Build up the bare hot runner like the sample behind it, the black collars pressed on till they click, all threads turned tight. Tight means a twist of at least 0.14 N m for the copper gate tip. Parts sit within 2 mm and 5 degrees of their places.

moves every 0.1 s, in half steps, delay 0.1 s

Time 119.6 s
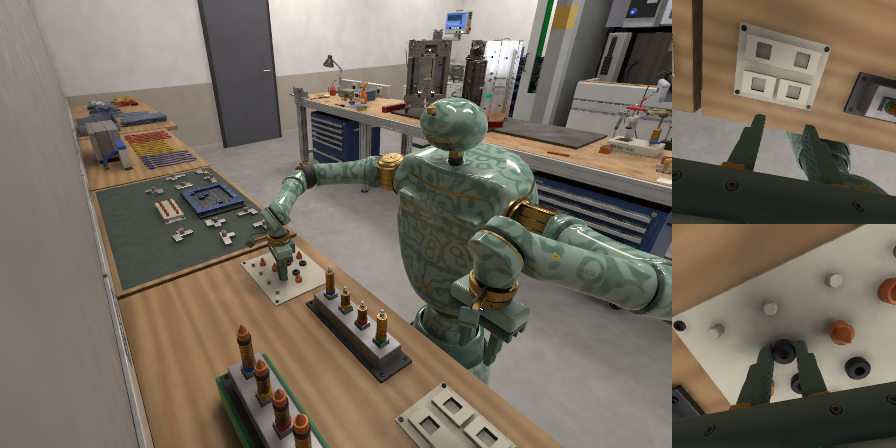C528 R454668478500600500458500591025e472609548 L558621357500600500443500582040e628585349

R554436443
R558432438
R558432438
R559432436
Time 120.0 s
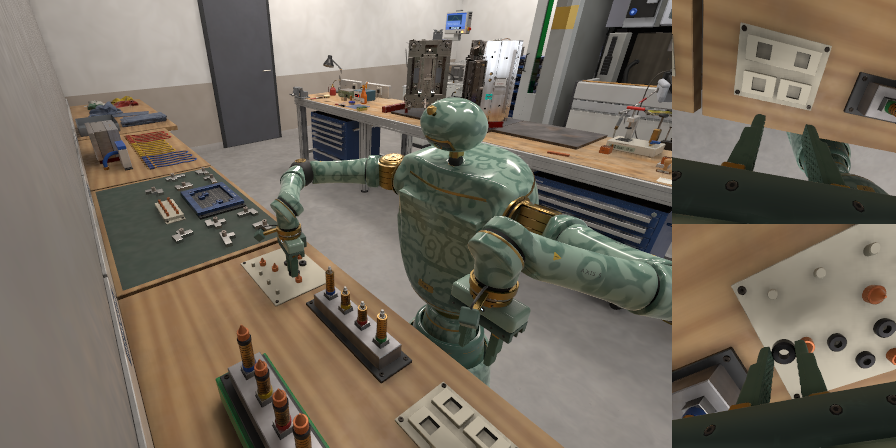C528 R465655465500600500458500591025e469603539 L558621357500600500443500582040e628585349

R559432436
R559434436
R560436435
R564444432e511458420
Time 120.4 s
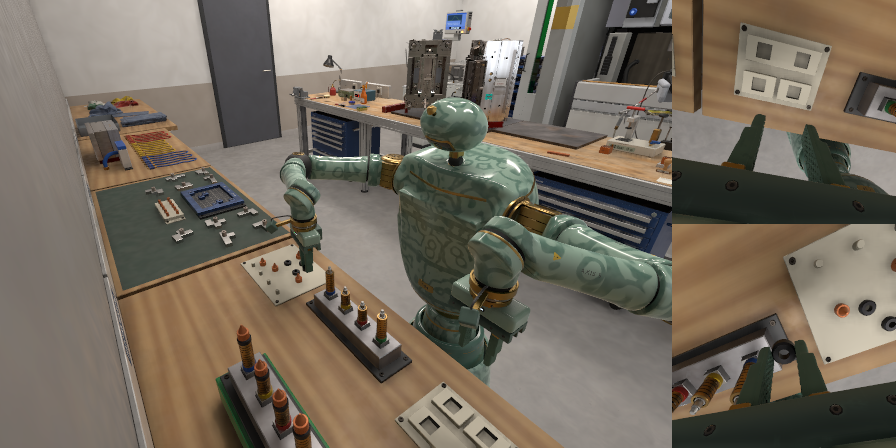C528 R478641451500600500458500591025e468592524 L558621357500600500443500582040e628585349

R566454429e517466417
R570466424e523472411
R572478421
R572490421
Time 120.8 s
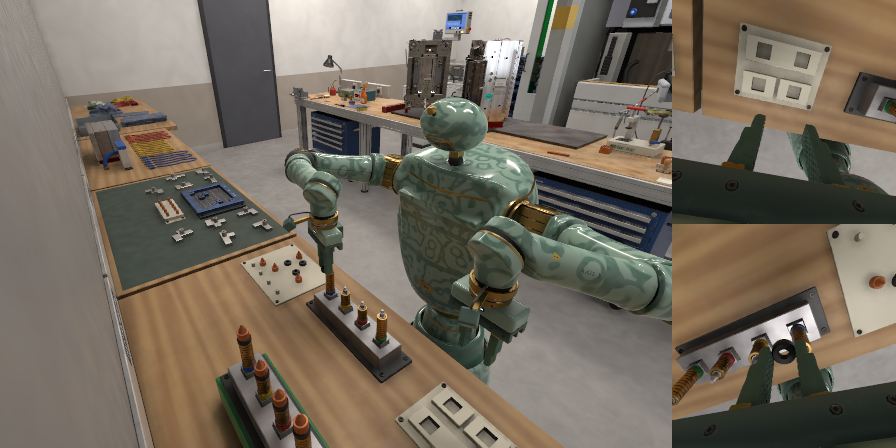C528 R492632435500600500458500591025e471584506 L558621357500600500443500582040e628585349

R573496419
R575500420
R575500420e553498413
R573500419e559504415
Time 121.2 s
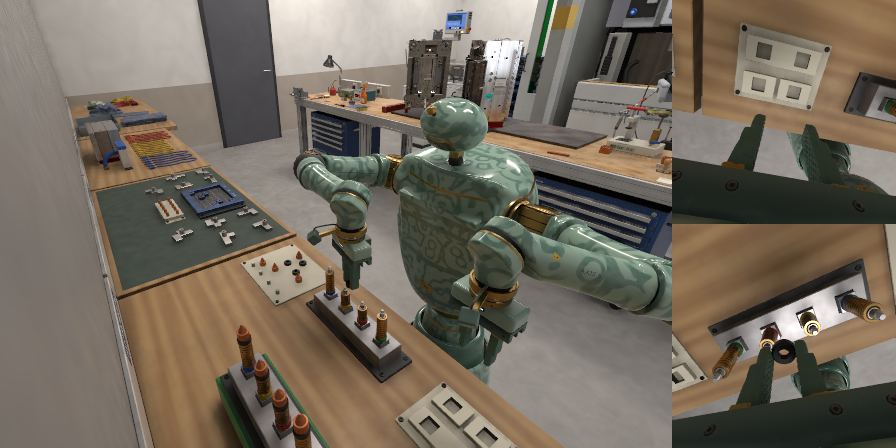C528 R507631417500600500459499591025e480580486 L558621357500600500443500582040e628585349

R569500421498498499500e562504424
R557500435e555504441
R541500455e541506458
R520500478
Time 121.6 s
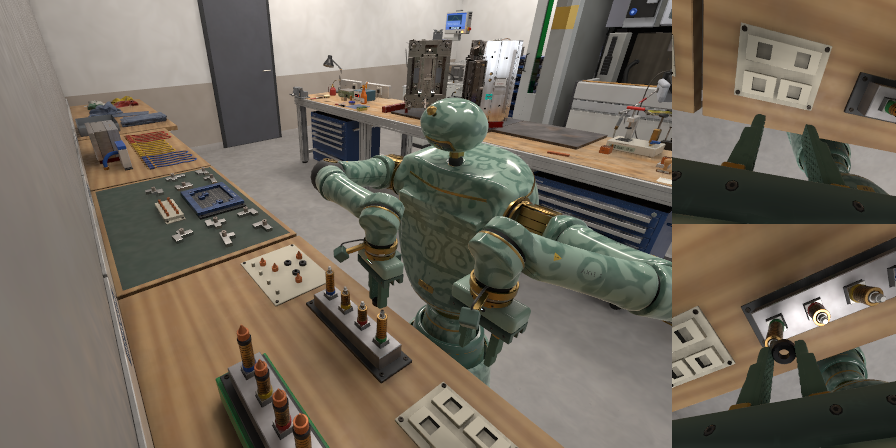C528 R521631401500600501458499591025e493580469 L558621357500600500443500582040e628585349

hold
hold
hold
hold
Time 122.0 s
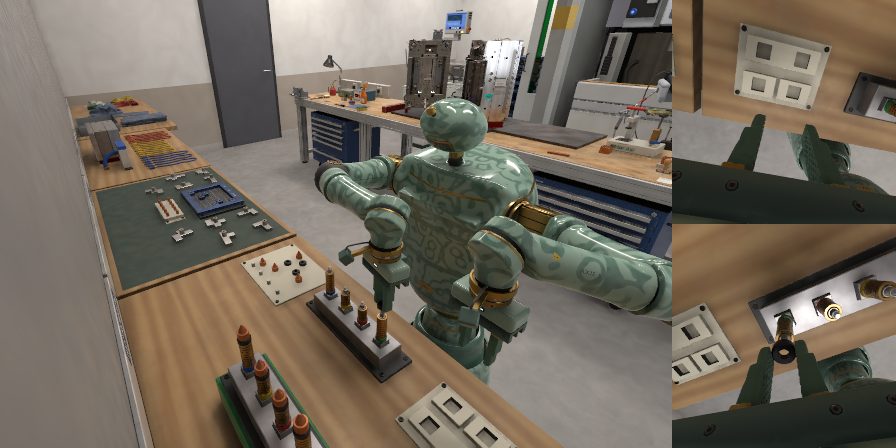C528 R522631400500600500458500591025e496581467 L558621357500600500443500582040e628585349

hold
hold
R499500502
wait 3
R501512503
R502526501
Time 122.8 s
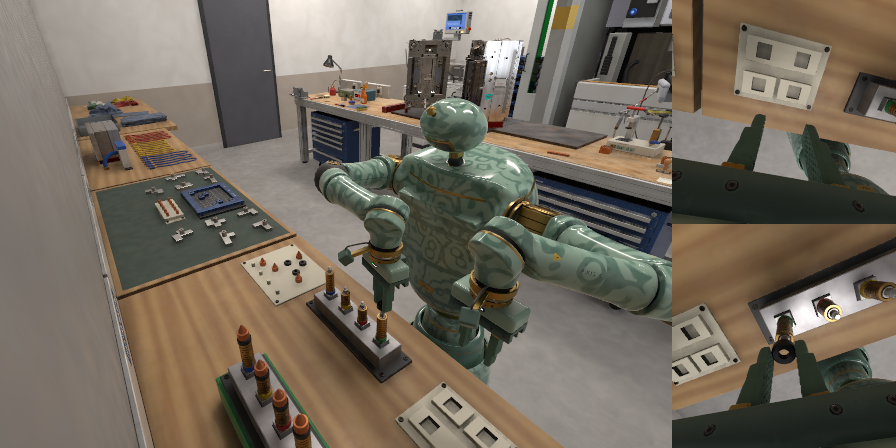C528 R522631400500600500458500591025e496581467 L558621357500600500443500582040e628585349

R500528500
R500524500
R500516500
R502510501500500500510
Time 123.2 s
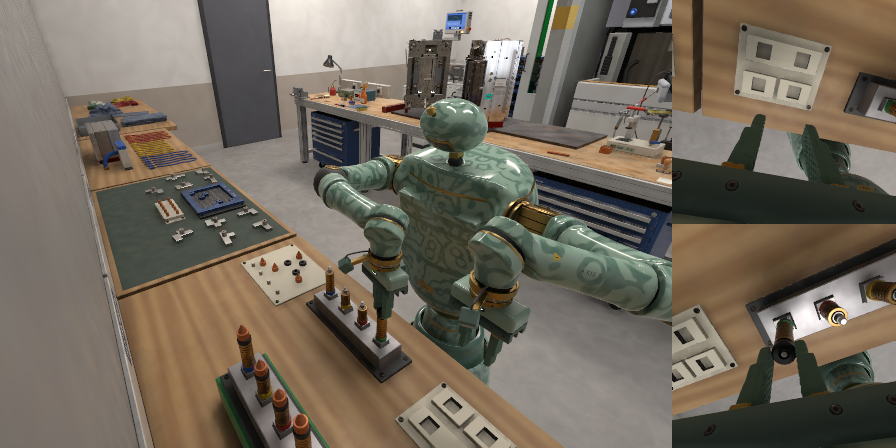C528 R522637400500600500458500591025e495585467 L558621357500600500443500582040e628585349

R502502501500500500507
hold
R500500500
R499498502
R501488503
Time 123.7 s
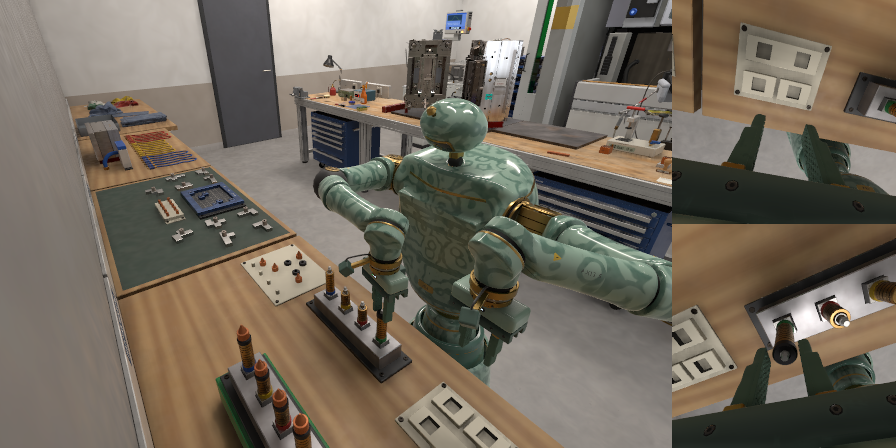C528 R522638400500600500458500591032e495585466 L558621357500600500443500582040e628585349

R502480501
R502482501
R502490501
hold
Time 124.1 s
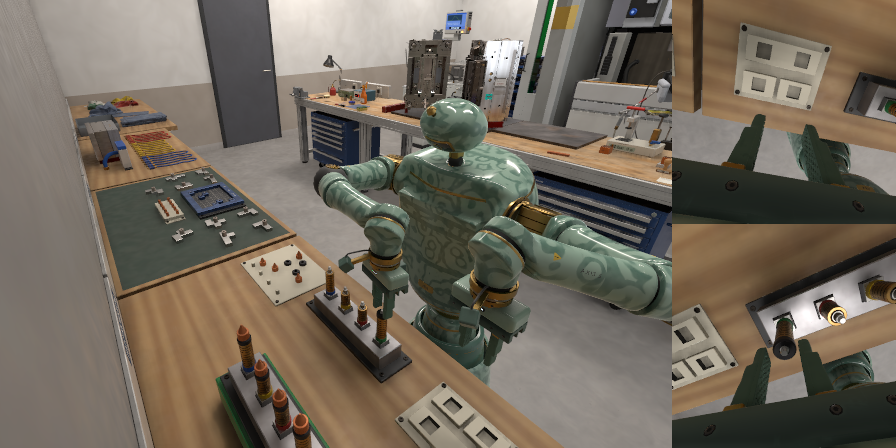C528 R522636400500600500458500591032e495584467 L558621357500600500443500582040e628585349

R500498500
R500498500500500500482
hold
hold
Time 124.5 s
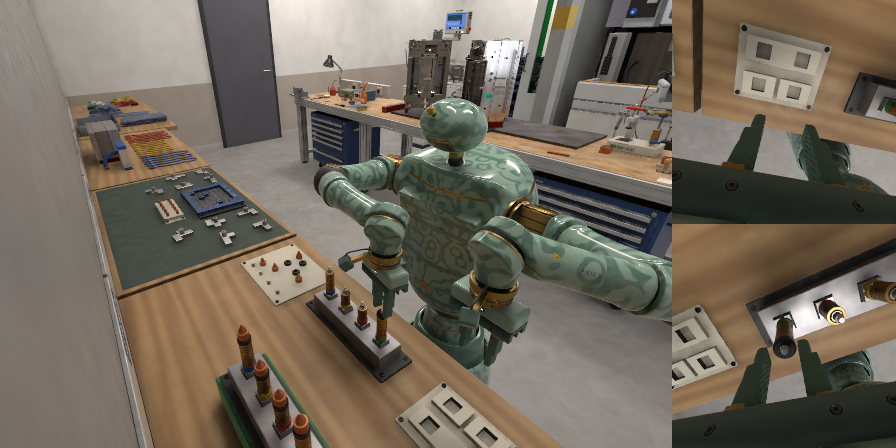C528 R522635400500600500458500591017e495583467 L558621357500600500443500582040e628585349

hold
R502500501
R502512501
R502524501
R499528502
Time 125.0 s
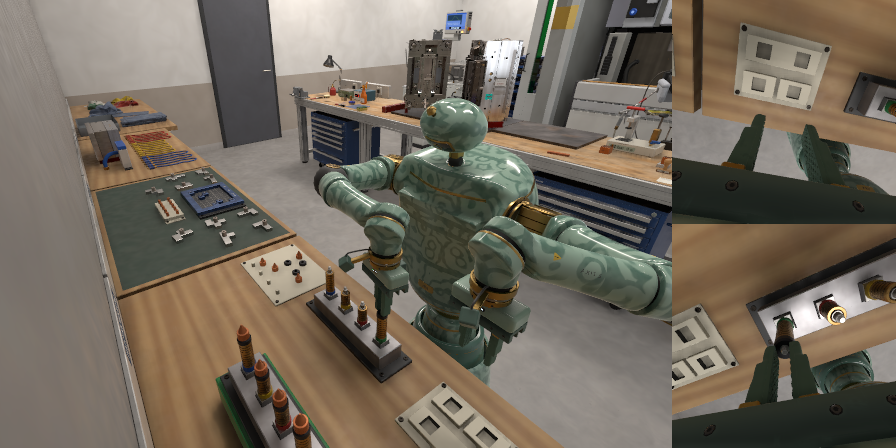C528 R522636400500600500458500591014e495584467 L558621357500600500443500582040e628585349

R499534502
R500536500
hold
hold
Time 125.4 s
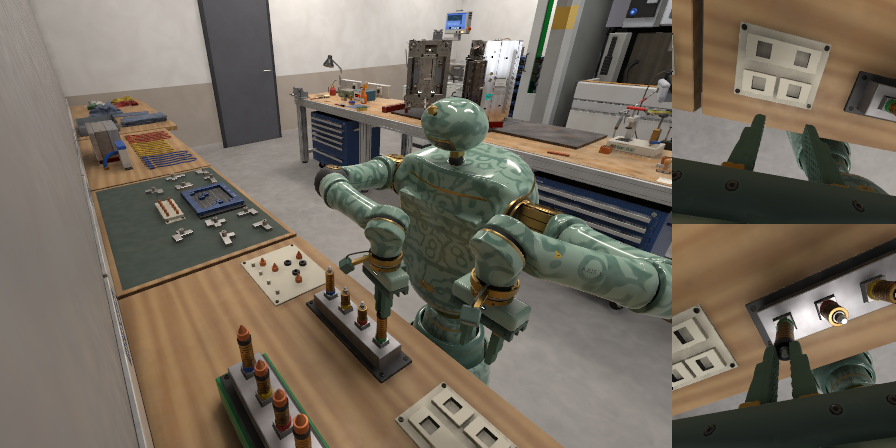C528 R522637400500600499458500591014e495585466 L558621357500600500443500582040e628585349

hold
R499514502
R498488503500500500527
R492452512
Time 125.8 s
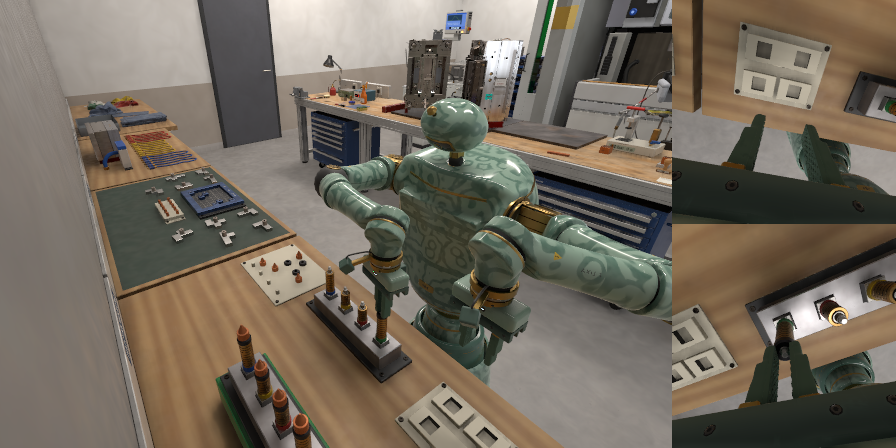C528 R522637400500600500458500591014e495584466 L558622357500600500443500582040e628585349

R482424529
R465446558500498500500e460470550
R447484580e437498570
R436506589501498498500e430510583
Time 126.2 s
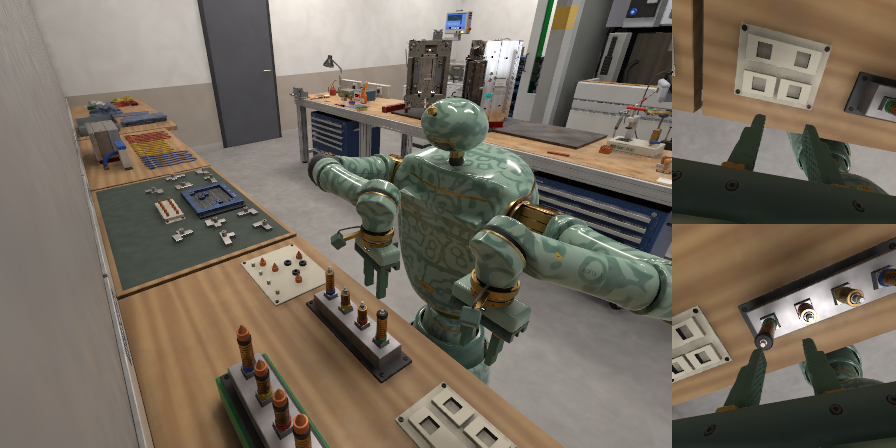C528 R517626408500600499457500590041e491577473 L558621357499600500443500582040e628585349

R435510594
R438510593500498500500
R438512593502498501500
R436514592503496499500
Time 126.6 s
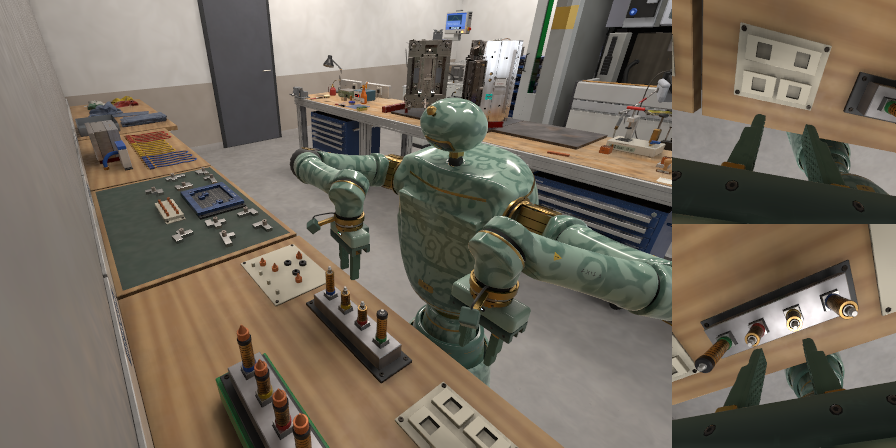C528 R503628428500600498456501590041e477579492 L558621357500600500443500582040e628585349

R436516592e466524598
R438522593e472532600
R439528592502498501500e480532598
R440536587e487538596
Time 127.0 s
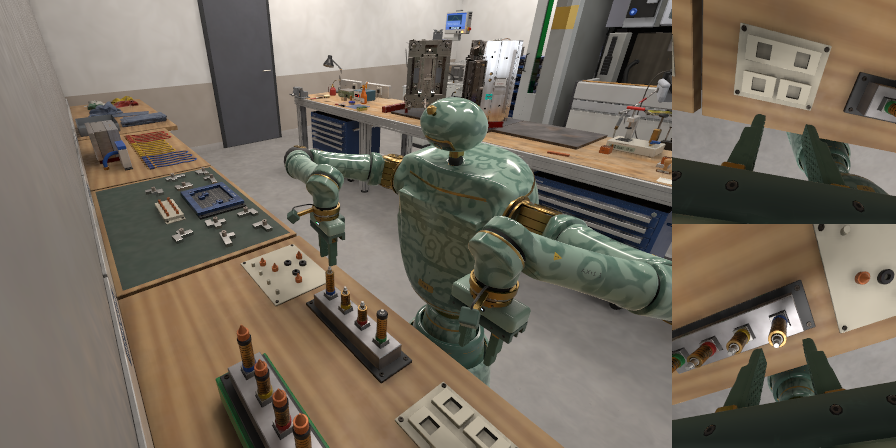C528 R490632448500600499454501589041e470584514 L558621357500600500443500582040e628585349

R441544585503498499500
R442550584
R446554582502498501500
R447556580
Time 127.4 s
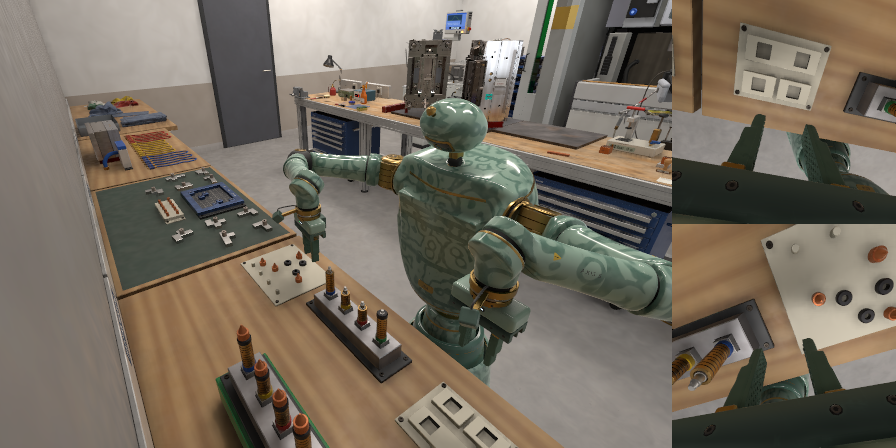C528 R477642466500600500453501588041e468593535 L558621357500600500443500582040e628585349

R445556579500498500500
R445556579500498500500
R445556579
R446556577502498501500
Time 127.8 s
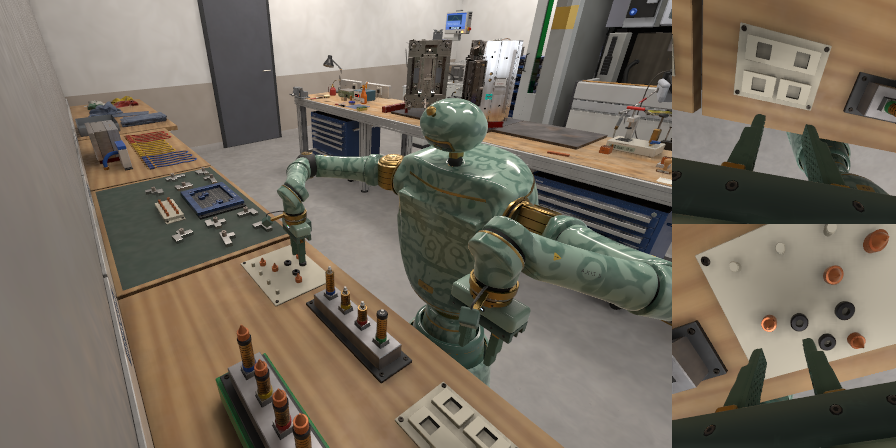C528 R466654483501600499452501588041e473601553 L558621357500600500443500582040e628585349

R448554576
R459544562
R472530544499498502500
R484514523
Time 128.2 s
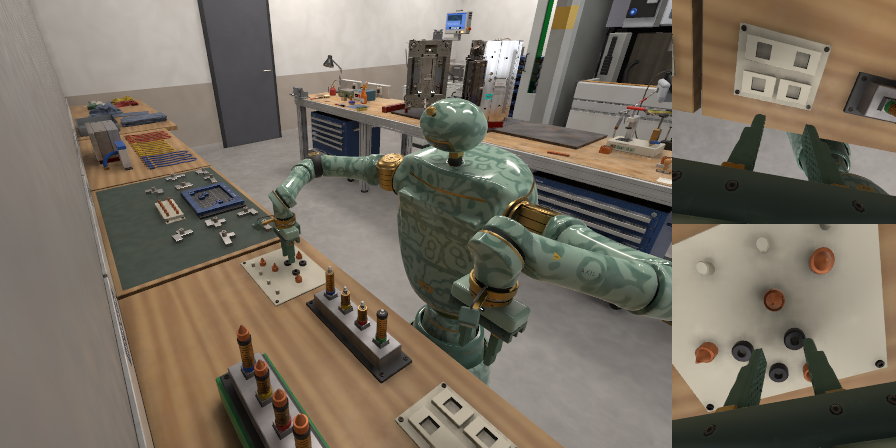C528 R456665498501600500451500587041e479605565 L558621357500600500443500582040e628585349

hold
hold
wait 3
R503500499
hold
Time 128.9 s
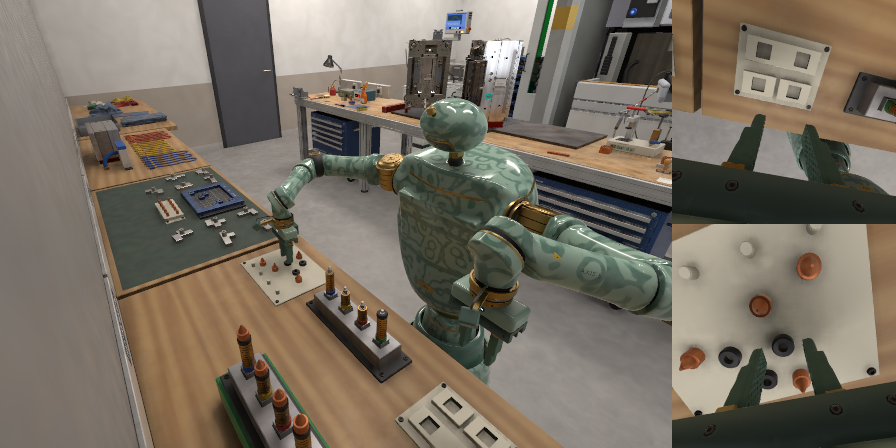C528 R455666500500600500450500587041e480606567 L558621357500600500443500582040e628585349

hold
hold
R500506500
R501512498
R502514501
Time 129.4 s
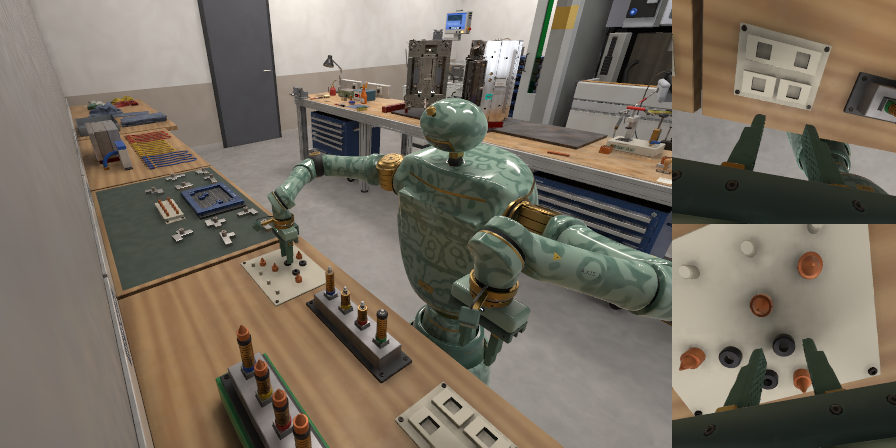C528 R455667500500600500450500587041e480606567 L558621357500600500443500582040e628585349

R502514501
R500510500
R500506500
hold
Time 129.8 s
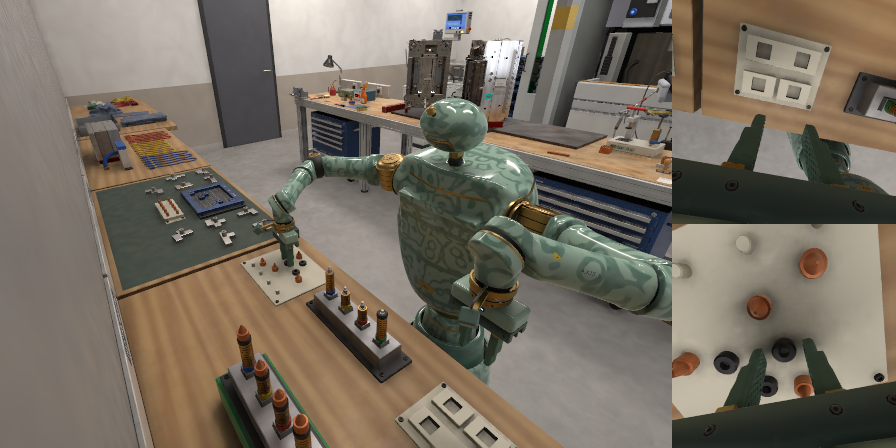C528 R455670500500600500450500587041e480607567 L558621357500600500443500582040e628585349

hold
R500500500500502500460
hold
hold
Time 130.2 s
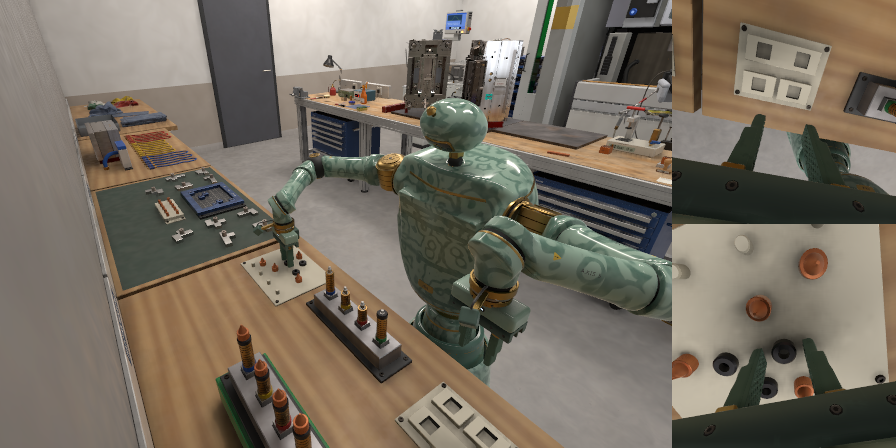C528 R455670500500600500451500587035e480607567 L558621357500600500443500582040e628585349

hold
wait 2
R512488486
R523474470
R535458449
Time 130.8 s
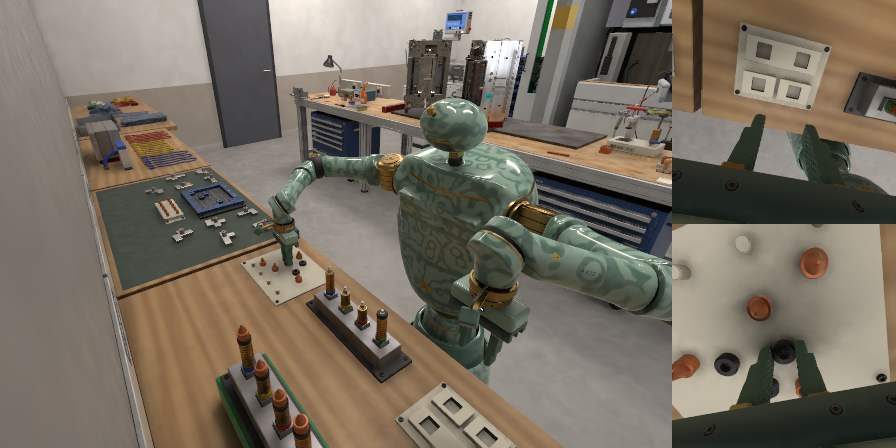C528 R456669499500600500451500587024e480607566 L558621357500600500443500582040e628585349

R546446434
R552442429
R553442427
R552442429
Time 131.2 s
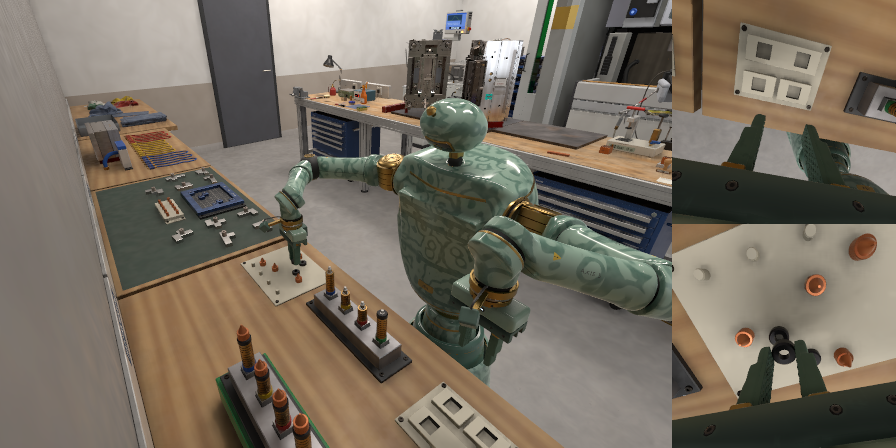C528 R465659485499600500451500587024e475605557 L558621357500600500443500582040e628585349

R552442429
R550442428
R550442428
R553442427
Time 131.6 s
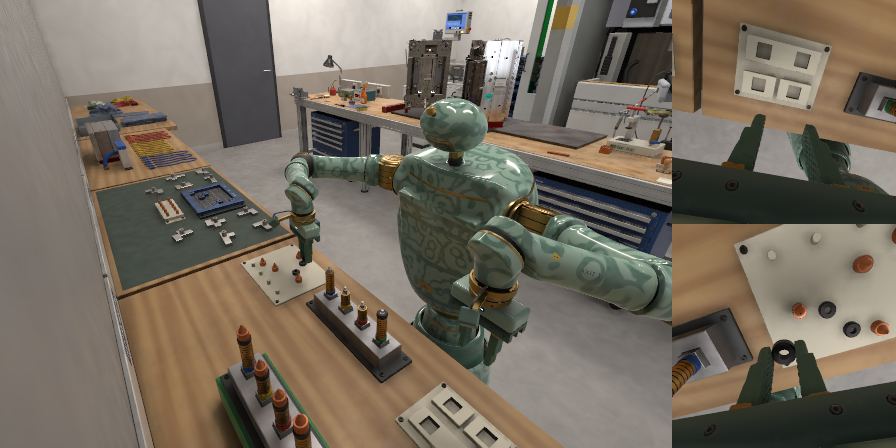C528 R475646469499600500451500587024e469597541 L558621357500600500443500582040e628585349

R553444427
R555450424
R556460419e510468405
R557478418
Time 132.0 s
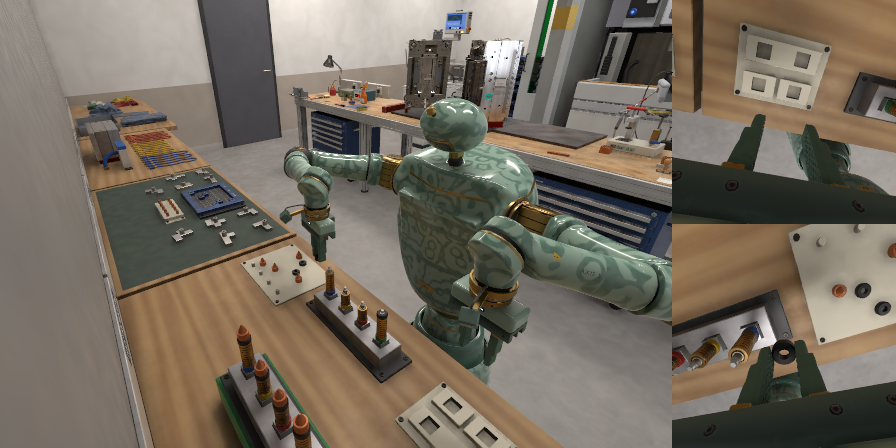C528 R486635453500600500451500587024e468587522 L558621357500600500443500582040e628585349

R561498416
R559510415
R559514415498498499500
R559516415e536510410
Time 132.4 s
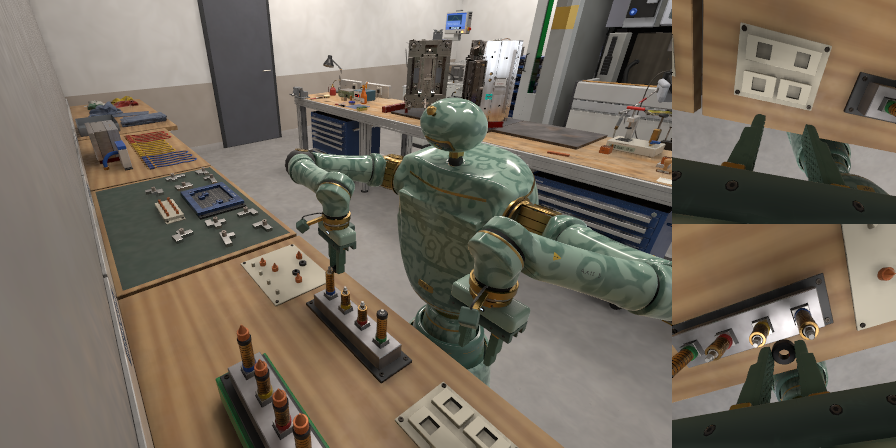C528 R499633435500600500451499587024e473583501 L558621357500600500443500582040e628585349

R557518418e540520411
R546514434
R532510454
R516504477
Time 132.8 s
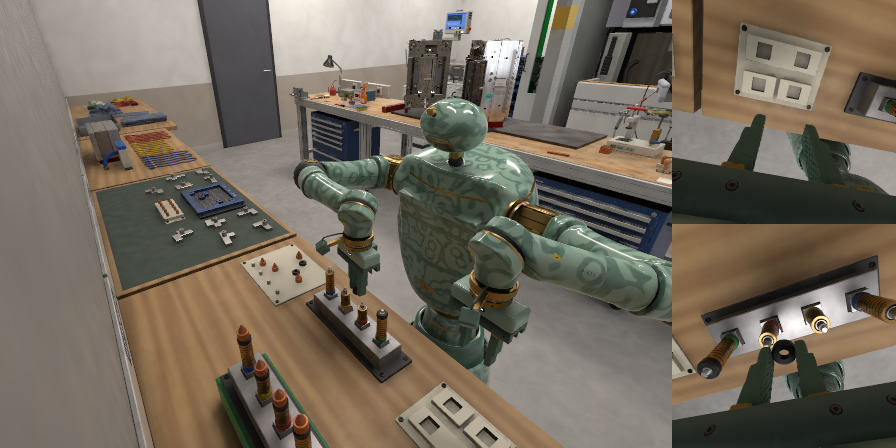C528 R510636417500600501450499587024e481586483 L558622357500600500443500582040e628585349

R506502495
hold
hold
hold
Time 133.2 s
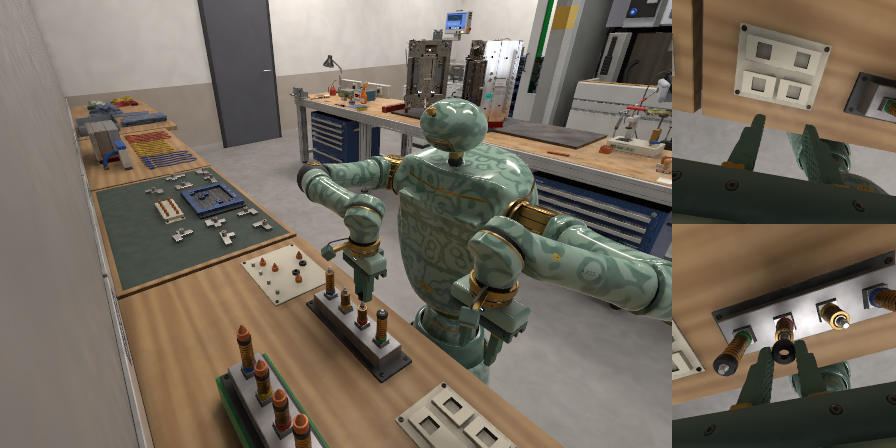C528 R512637414500600500450500587024e483586480 L558621357500600500443500582040e628585349

hold
hold
R499498502
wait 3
R500514500
R500528500
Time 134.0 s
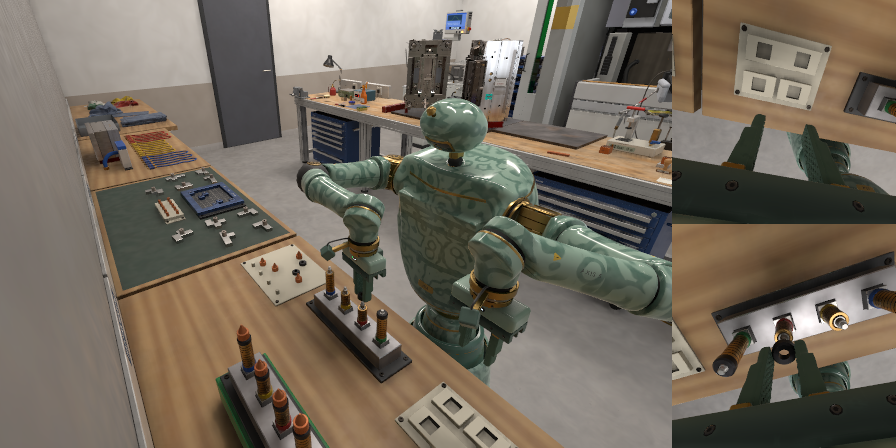C528 R512637414500600500450500587024e482586480 L558621357500600500443500582040e628585349

R500530500
R500524500
R502516501
R502508501500500500510
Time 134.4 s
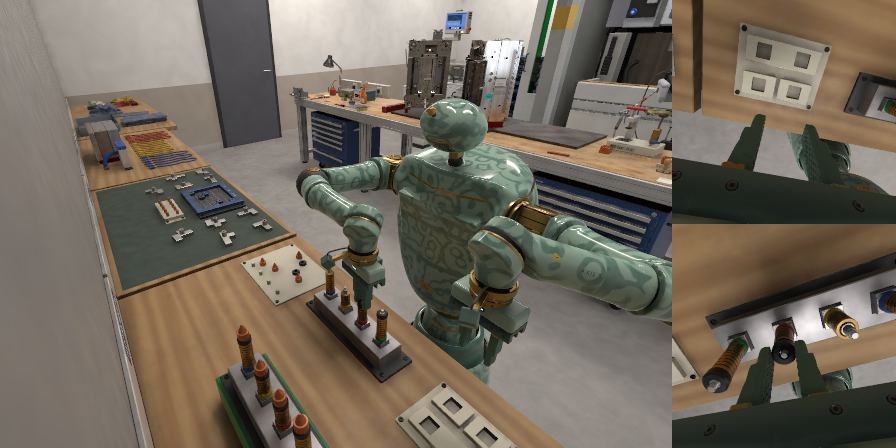C528 R512643414500600500450500587024e482590480 L558621357500600500443500582040e628585349

R499502502500500500507
hold
hold
R502498501
R502488501
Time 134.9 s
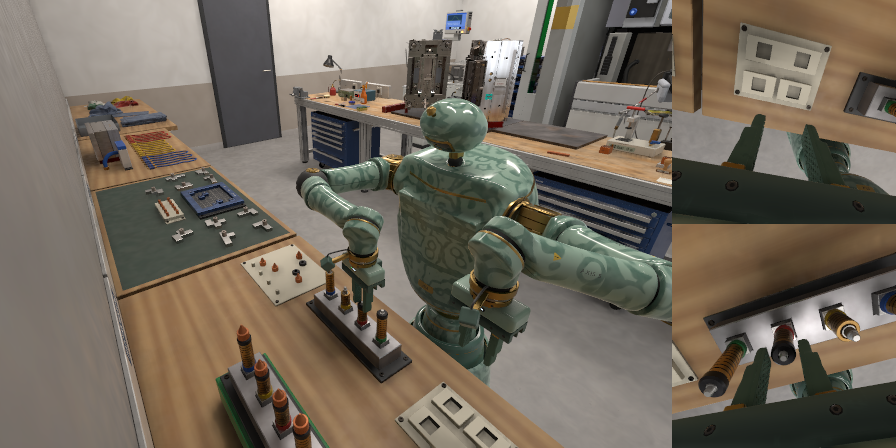C528 R512644414500600500450500587031e482591480 L558621357500600500443500582040e628585349

R502480501
R502482501
R502490501
hold
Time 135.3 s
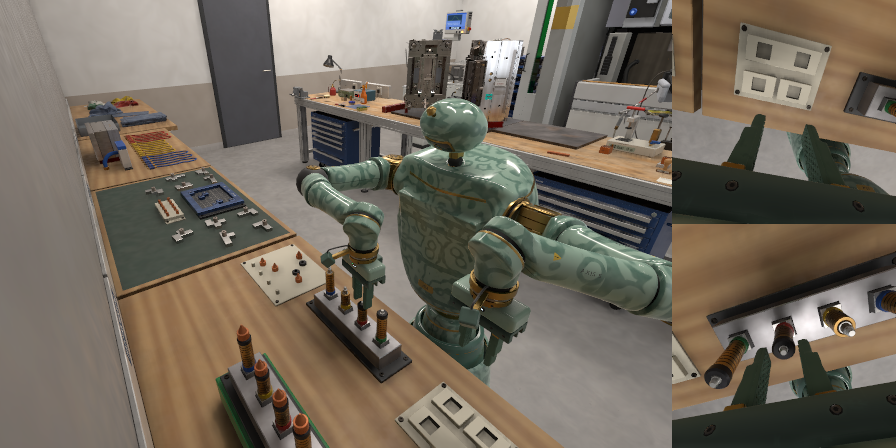C528 R512641414500600500450500587031e482589480 L558621357500600500443500582040e628585349

R500498500
R500498500500500500483
hold
hold
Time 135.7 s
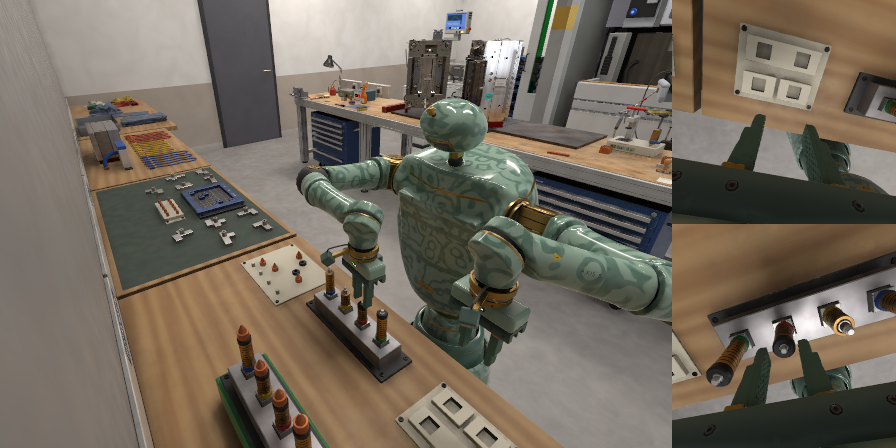C528 R512641414500600500450500587019e482588480 L558621357500600500443500582040e628585349

hold
R502502501
R502512501
R502524501
R500528500
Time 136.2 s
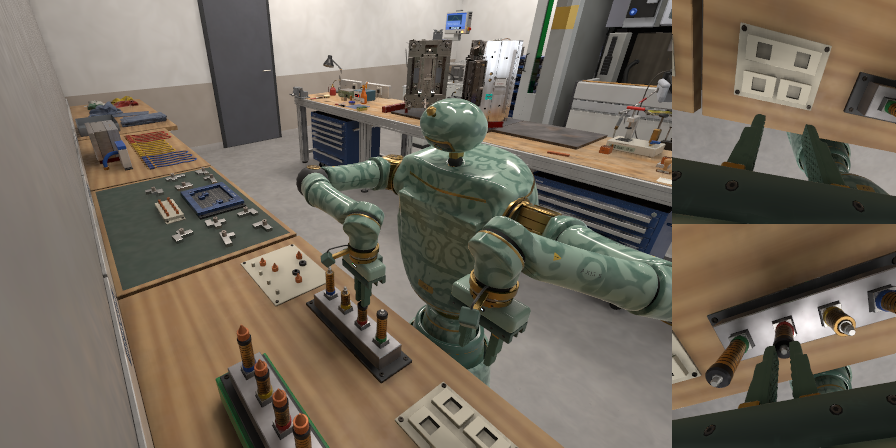C528 R512642414500600500450500587014e482589480 L558621357500600500443500582040e628585349

R499534502
R499536502
hold
hold
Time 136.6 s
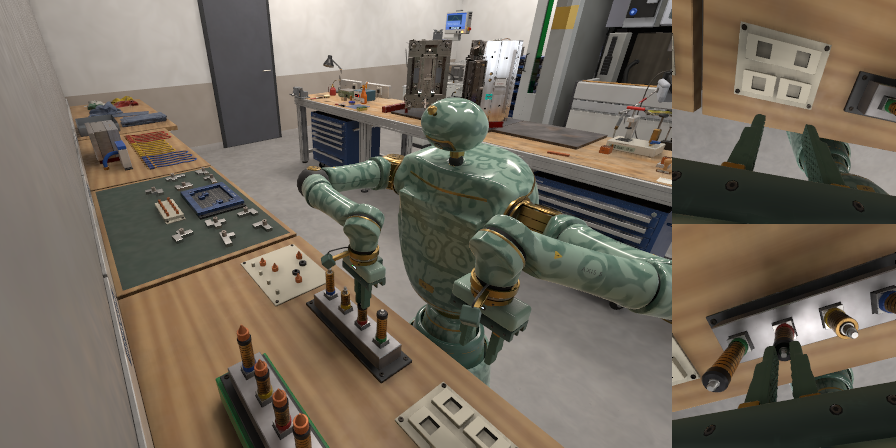C528 R512643414500600499450501587014e482590480 L558621357500600500443500582040e628585349

hold
R502514501e498518499
R501490503501500498526e500500500
R494452508500498500500
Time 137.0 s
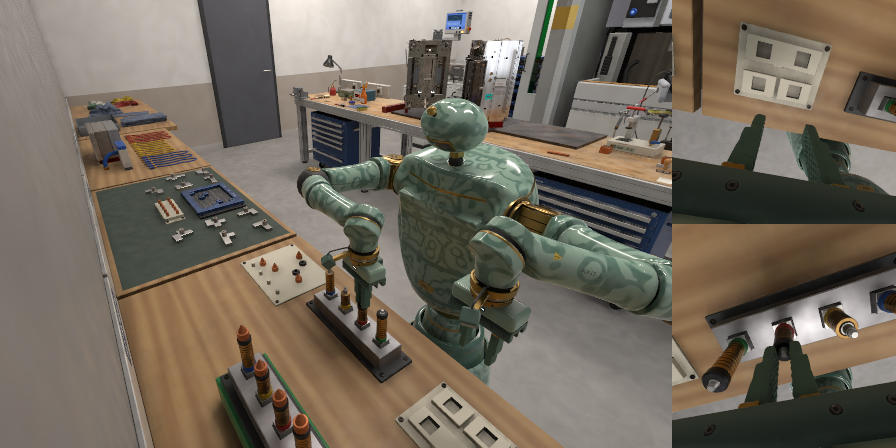C528 R512643414500600500450500587026e482590480 L558622357500600500443500582040e628586349

R488422521498496499500
R471442548500492500500
R450478572500486500500
R438498586500484500500e453512589
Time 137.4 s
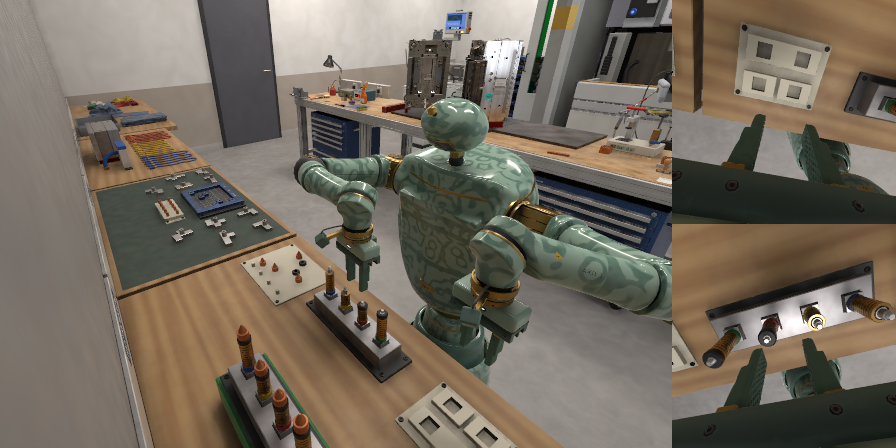C528 R508631421500600500446500584040e480583485 L558621357499600500443500582040e628585349

R438502589500482500500e458520592
R441498588502480501500e466518591
R441498588502480501500
R440508587503480499500
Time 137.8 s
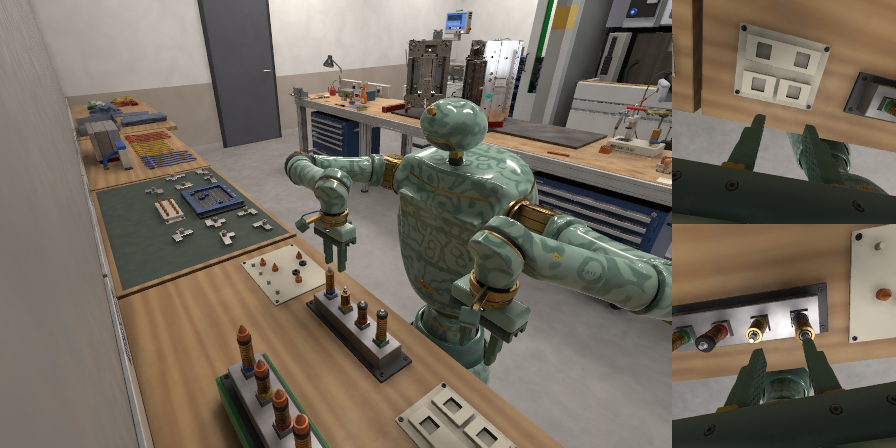C528 R495631440500600499435501576040e471586505 L558621357500600500443500582040e628585349

R441522585503480499500
R443540582502482501500
R448552576502486501500e497556585
R450560572502486501500e503560583
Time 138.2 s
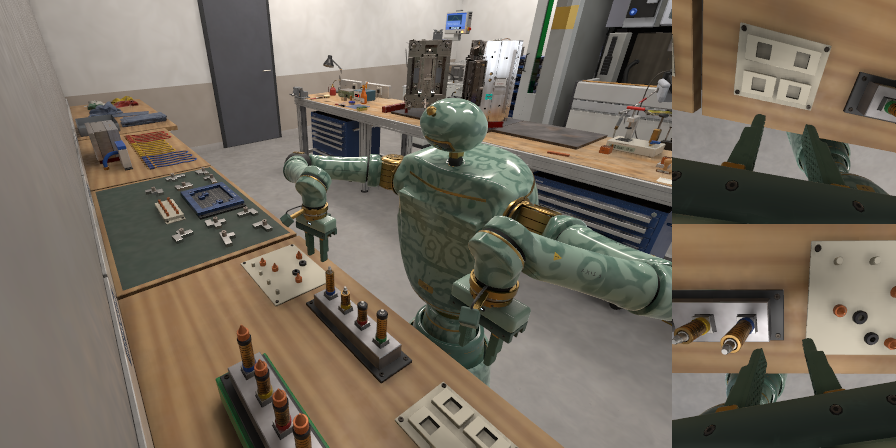C528 R482637458500600499425501566040e468592526 L558621357500600500443500582040e628585349

R451562571502486501500e510556577
R452564569502486501500
R452564569500486500500
R453564567500486500500
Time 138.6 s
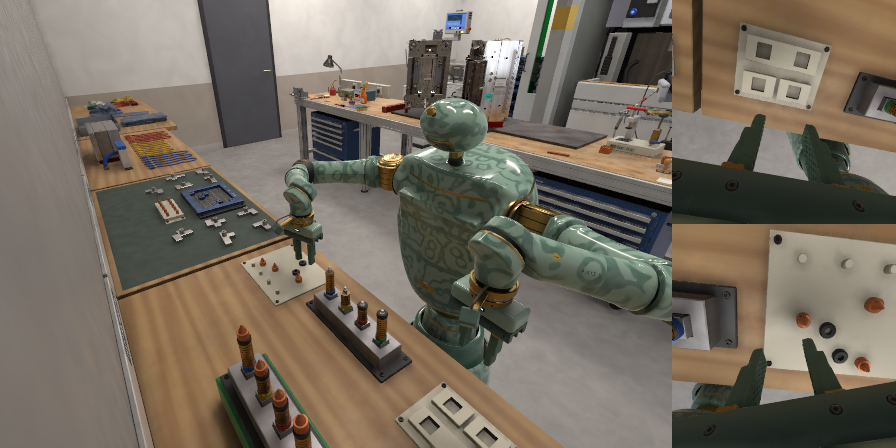C528 R472651473500600500419500558040e470605543 L558621357500600500443500582040e628585349

R456564564502488501500
R468556546502492501500
R482544526500494500500
R494524513
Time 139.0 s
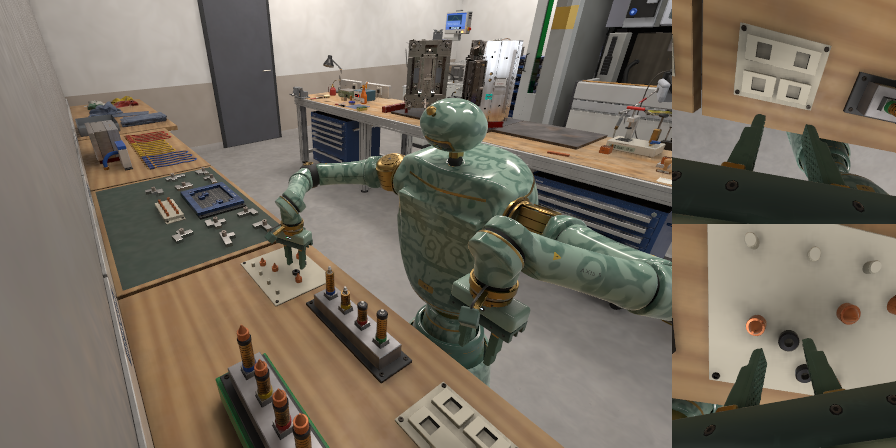C528 R464664485500600500414500551040e475612555 L558621357500600500443500582040e628585349

R499508504
hold
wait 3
R501498498
hold
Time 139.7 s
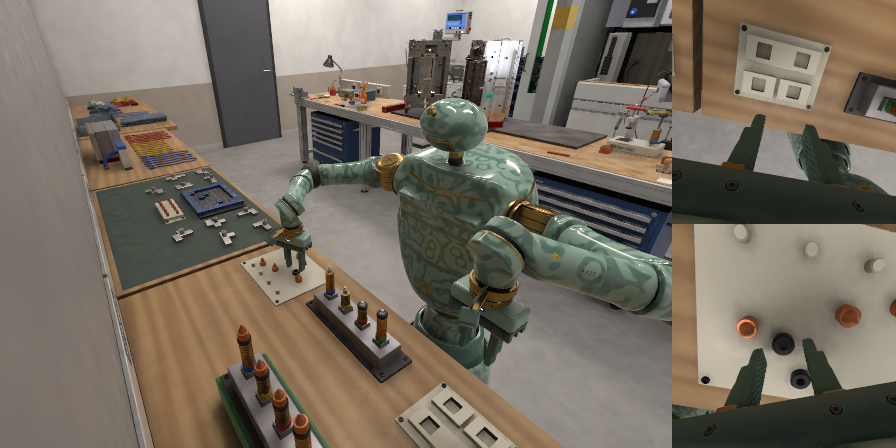C528 R463666486500600500414500551040e476613557 L558621357500600500443500582040e628585349

hold
hold
R502506501
R500514500
R500516500
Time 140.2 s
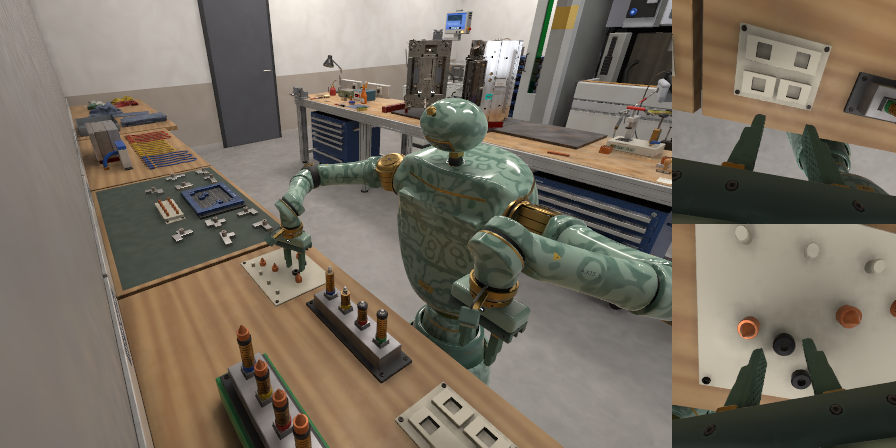C528 R464666486500600500414500551040e476613557 L558621357500600500443500582040e628585349

R502514501499500502500
R502510501
R502506501
hold
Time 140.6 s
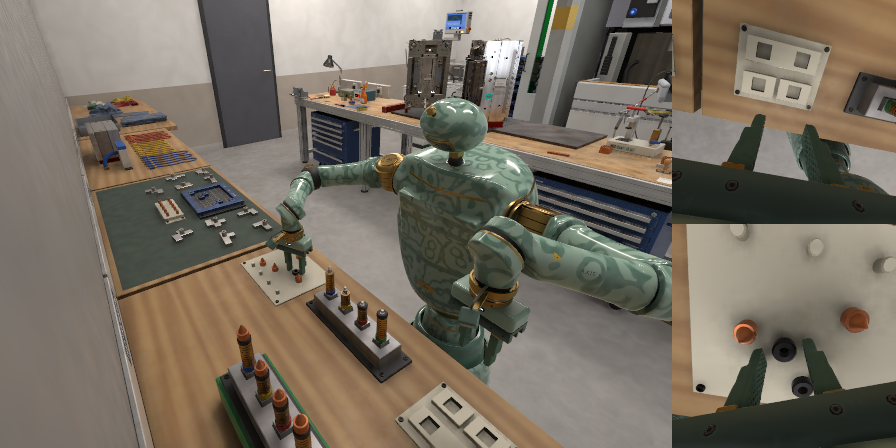C528 R464669486500600500414500551040e476615557 L558621357500600500443500582040e628585349

hold
R500500500500500500460
hold
hold
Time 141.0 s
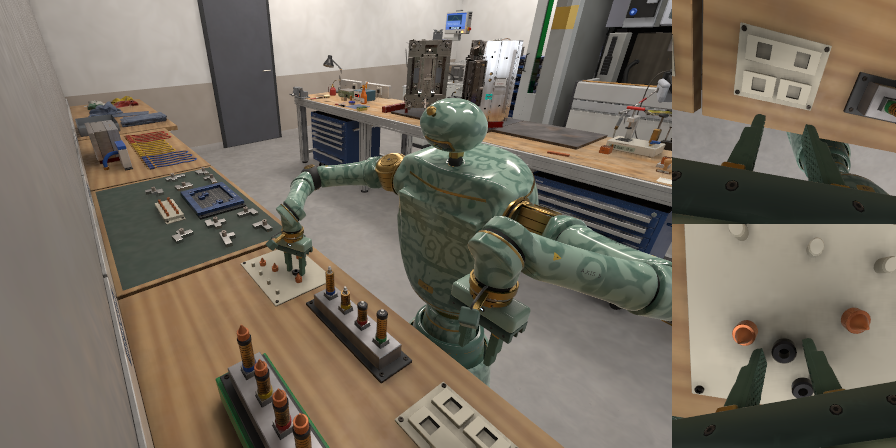C528 R464670486500600500414500551031e476615557 L558621357500600500443500582040e628585349

hold
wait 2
R504476498
R510450490
R521430470
